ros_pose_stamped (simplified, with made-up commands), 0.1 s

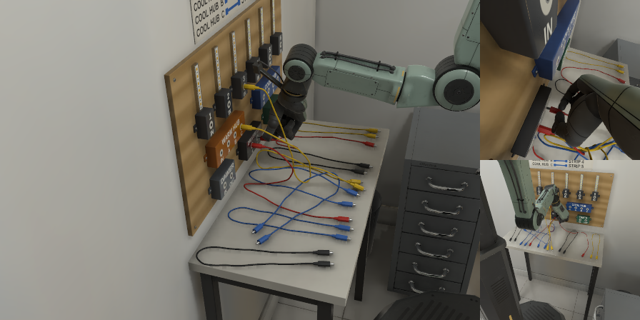R 549 185 106, 20 49 -85, 29 -86 -42, 0, tips 23 44 128, 25 68 130, 9 54 75, -14 53 66. Base. Camera -223 1051 780, 61 -59 -53, -72 -69 -6
pose: {position: {x: 0.5494, y: 0.1849, z: 0.1057}, orientation: {x: -0.955, y: -0.116, z: -0.132, w: 0.238}}
gripper: {position: 0.0000}
thumb: {thumb_x: 0.0228, thumb_y: 0.0437, thumb_z: 0.1283}
index: {index_x: 0.0249, index_y: 0.0683, index_z: 0.1303}
middle: {middle_x: 0.0085, middle_y: 0.0539, middle_z: 0.0752}
ring: {ring_x: -0.0137, ring_y: 0.0526, ring_z: 0.0663}
base: {forward: 0.0000, left: 0.0000, turn_left: 0.000}

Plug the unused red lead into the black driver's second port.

pose: {position: {x: 0.5560, y: 0.1874, z: 0.1066}, orientation: {x: -0.955, y: -0.117, z: -0.132, w: 0.238}}
thumb: {thumb_x: 0.0247, thumb_y: 0.0512, thumb_z: 0.1249}
index: {index_x: 0.0264, index_y: 0.0594, index_z: 0.1252}
middle: {middle_x: 0.0085, middle_y: 0.0539, middle_z: 0.0753}
ring: {ring_x: -0.0137, ring_y: 0.0526, ring_z: 0.0656}
base: {forward: 0.0001, left: 0.0000, turn_left: 0.000}
